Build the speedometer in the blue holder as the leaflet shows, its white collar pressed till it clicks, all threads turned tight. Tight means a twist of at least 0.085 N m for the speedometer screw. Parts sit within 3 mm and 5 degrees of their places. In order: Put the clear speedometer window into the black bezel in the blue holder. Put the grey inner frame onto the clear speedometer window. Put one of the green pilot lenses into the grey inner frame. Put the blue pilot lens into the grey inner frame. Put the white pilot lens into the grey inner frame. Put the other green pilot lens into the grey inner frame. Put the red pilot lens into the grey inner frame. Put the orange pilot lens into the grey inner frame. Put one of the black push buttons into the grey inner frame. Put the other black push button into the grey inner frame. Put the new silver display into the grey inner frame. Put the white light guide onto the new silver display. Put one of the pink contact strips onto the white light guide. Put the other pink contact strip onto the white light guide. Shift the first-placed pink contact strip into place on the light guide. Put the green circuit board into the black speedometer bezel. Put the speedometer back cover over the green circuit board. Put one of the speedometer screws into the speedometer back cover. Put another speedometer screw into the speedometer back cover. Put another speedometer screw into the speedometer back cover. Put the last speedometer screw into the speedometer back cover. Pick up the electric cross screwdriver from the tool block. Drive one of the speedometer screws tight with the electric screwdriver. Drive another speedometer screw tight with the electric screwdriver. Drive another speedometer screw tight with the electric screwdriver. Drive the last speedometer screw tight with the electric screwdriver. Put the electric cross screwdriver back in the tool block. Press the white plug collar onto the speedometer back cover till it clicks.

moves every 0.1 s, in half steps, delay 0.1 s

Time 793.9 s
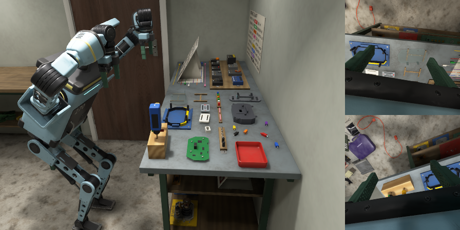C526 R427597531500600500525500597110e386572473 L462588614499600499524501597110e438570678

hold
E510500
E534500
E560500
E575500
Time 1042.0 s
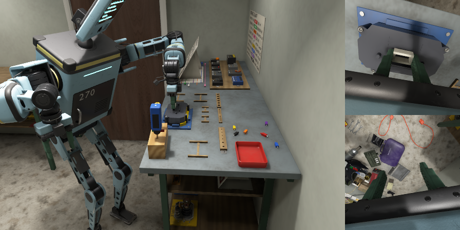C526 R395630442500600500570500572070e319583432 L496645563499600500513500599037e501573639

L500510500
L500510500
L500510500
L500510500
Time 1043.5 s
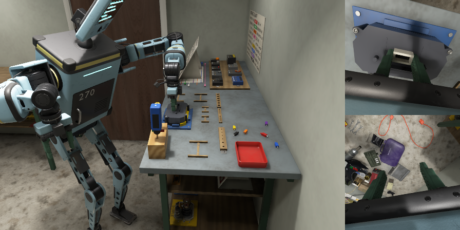C526 R395630442500600500570500572070e319583432 L496648564499600500513500599037e502574638

L500526500
hold
hold
L500520500
L500512500
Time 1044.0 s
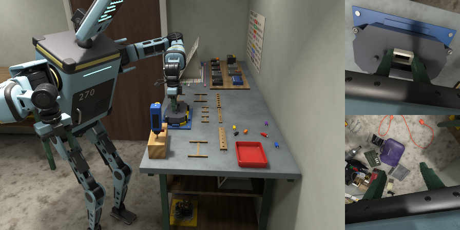C526 R395630442500600500570500572070e319583432 L496648564499600500513500599037e502575638

L500504500
L500498500
hold
L500496500
hold
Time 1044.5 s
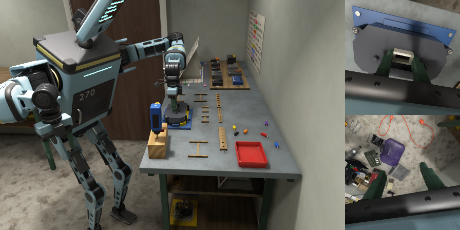C526 R395630442500600500570500572070e319584432 L496648564499600500513500599037e502575639

hold
hold
L500500500
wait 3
L500500500500500500511
hold
hold
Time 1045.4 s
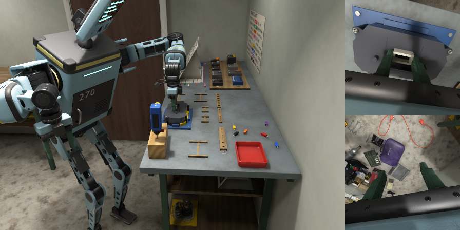C526 R395630442500600500570500572070e319583432 L496648564499600500513500599038e502575639

hold
L500492500
L500474500
L500458508500504498500
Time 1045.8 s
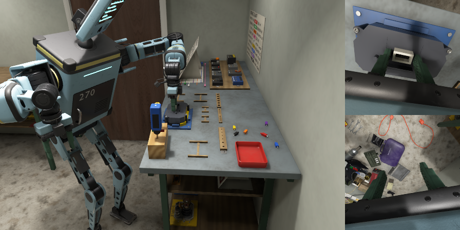C526 R395630442500600500570500572070e319583432 L496647564499600500513500599048e502575639

L504452526500508498500
L507454546500514500500
L512460567500518500500
L515468581502518500522
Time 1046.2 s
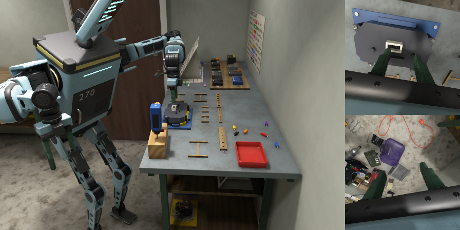C526 R395630442500600500570500572070e319583432 L498636573500600499523501597048e497573650

L515474585502518500500
L513480575502518500500
L509486556500512500500
L506492534500508500500
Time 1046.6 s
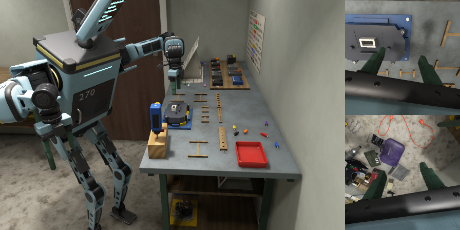C526 R395630442500600500570500572070e319583432 L500631589500600499534501594070e488578665

L503496516
hold
hold
hold
